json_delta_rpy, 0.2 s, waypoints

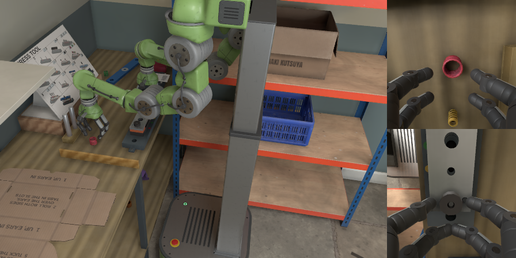R 337 -177 84, 0 0 -100, 100 5 0, 37, tips 19 -26 147, 18 27 147, -18 5 141, -18 -5 141. L 507 62 47, -1 0 -100, 100 -10 -1, 47, tips 18 32 147, 18 -32 147, -18 -32 147, -18 32 146. Base. Camera -97 1131 985, 13 -78 -62, -98 -19 3

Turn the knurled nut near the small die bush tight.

{"right": {"grip": 0.22, "thumb": {"thumb_x": 0.0, "thumb_y": 5.0, "thumb_z": 0.0}, "index": {"index_x": 0.0, "index_y": -5.0, "index_z": 0.0}, "middle": {"middle_x": 0.0, "middle_y": 6.0, "middle_z": 5.0}, "ring": {"ring_x": 0.0, "ring_y": -6.0, "ring_z": 5.0}}, "left": {"position": {"x": 0.1, "y": 0.1, "z": -0.1}, "thumb": {"thumb_x": 0.0, "thumb_y": -0.2, "thumb_z": 0.0}, "index": {"index_x": 0.0, "index_y": -0.1, "index_z": -0.1}, "middle": {"middle_x": 0.0, "middle_y": -0.1, "middle_z": -0.1}, "ring": {"ring_x": 0.0, "ring_y": 0.4, "ring_z": 0.1}}, "base": {"forward": -0.1, "left": 0.0, "turn_left": 0.0}}
